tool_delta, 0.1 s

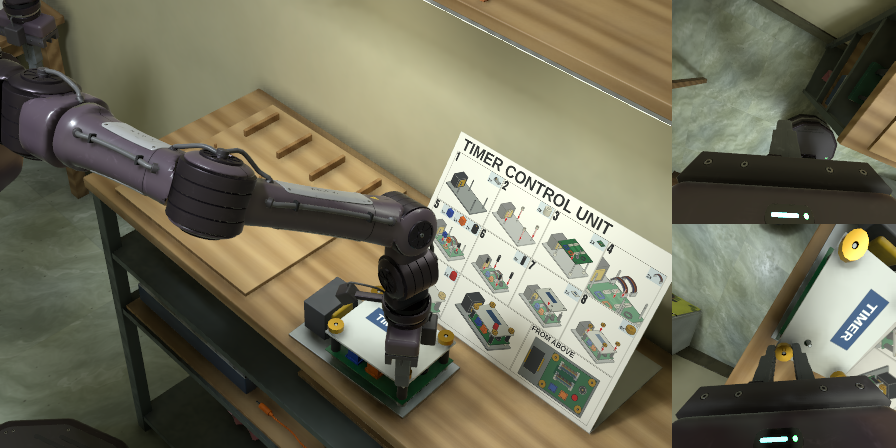R 99 1221 1045, 1 100 0, 15 0 99, 23. L -597 1172 1786, 0 100 0, 89 0 -45, 0. Base. Camera 1307, 0 66 75, 100 0 0

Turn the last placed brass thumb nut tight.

R501500500500501552477 L500500500500500500501 B500500500
